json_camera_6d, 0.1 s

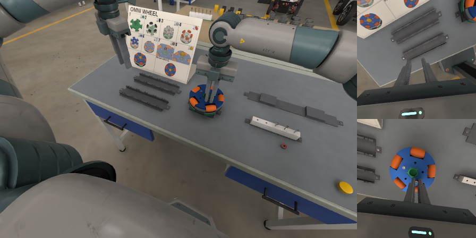R 127 -84 604, 0 60 80, 93 29 -22, 9. L -217 -229 599, 0 60 80, 71 56 -42, 35. Base. Camera 524, 0 -60 -80
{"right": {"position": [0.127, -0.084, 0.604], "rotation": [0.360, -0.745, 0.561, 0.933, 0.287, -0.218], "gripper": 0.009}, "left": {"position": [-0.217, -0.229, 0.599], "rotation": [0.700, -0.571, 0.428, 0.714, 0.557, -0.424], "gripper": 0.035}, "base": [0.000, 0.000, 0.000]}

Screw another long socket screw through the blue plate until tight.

{"right": {"position": [0.127, -0.084, 0.604], "rotation": [0.840, -0.438, 0.321, 0.543, 0.672, -0.504], "gripper": 0.000}, "left": {"position": [-0.218, -0.229, 0.599], "rotation": [0.700, -0.571, 0.428, 0.714, 0.557, -0.424], "gripper": 0.035}, "base": [0.000, 0.000, 0.000]}
